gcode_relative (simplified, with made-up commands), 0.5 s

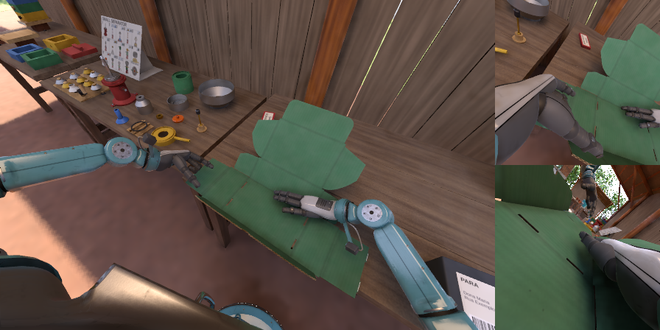R 470 -36 747, 7 31 -95, 21 93 31, 26, tips 55 104 74, 27 143 97, 4 148 108. L 439 271 868, -7 -88 -47, -90 -15 41, 72, tips 15 12 123, 16 -106 123, 6 -44 75. Base. Head 20 50. Camera 151 26 1332, 61 22 -77, 34 -94 0

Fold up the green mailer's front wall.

T1 G91 G1 X-45.2 Y2.9 Z-6.3 A-0.7 B-1.4 C0.8 S27.9
T1 M100 (middle) -0.4 5.9 -6.3
T2 G91 G1 X0.0 Y0.0 Z0.0 A0.0 B0.0 C0.0 S71.7
